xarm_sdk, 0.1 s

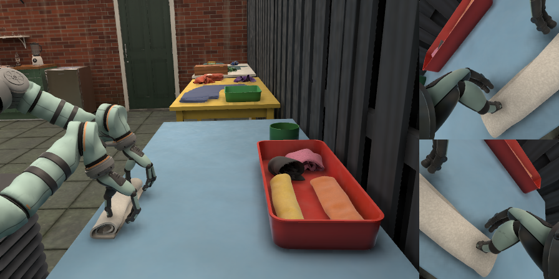R 506 -78 34, -22 0 -97, 97 -1 -22, 32, tips 13 17 105, 18 62 105, 3 62 105. L 506 91 35, -23 0 -97, -97 0 23, 32, tips 13 -17 105, 18 -61 106, 3 -62 106. Base. Camera 764 -780 425, -5 96 -29, 100 4 -4
right.set_servo_cartesian([505.7, -78.5, 34.1, -167.0, 0.1, 89.7])
right.set_gripper_position(342)
right.move_thumb(12.7, 17.0, 104.6)
right.move_index(17.9, 62.0, 105.5)
right.move_middle(3.3, 62.1, 105.4)
left.set_servo_cartesian([506.1, 91.0, 34.8, 166.9, 0.2, -89.9])
left.set_gripper_position(334)
left.move_thumb(12.6, -17.1, 104.6)
left.move_index(17.9, -61.2, 105.6)
left.move_middle(3.3, -61.5, 105.5)
base.move(0.0, 0.0, 0.0)

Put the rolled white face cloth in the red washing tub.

right.set_servo_cartesian([497.9, -78.9, 46.1, -170.2, 0.3, 89.7])
right.set_gripper_position(426)
right.move_thumb(12.7, 13.0, 104.6)
right.move_index(17.9, 66.1, 105.4)
right.move_middle(3.4, 66.1, 105.3)
left.set_servo_cartesian([498.2, 90.5, 46.8, 170.0, -0.1, -89.9])
left.set_gripper_position(433)
left.move_thumb(12.6, -13.1, 104.6)
left.move_index(17.8, -65.7, 105.5)
left.move_middle(3.3, -66.0, 105.5)
base.move(0.0, -0.2, 0.0)
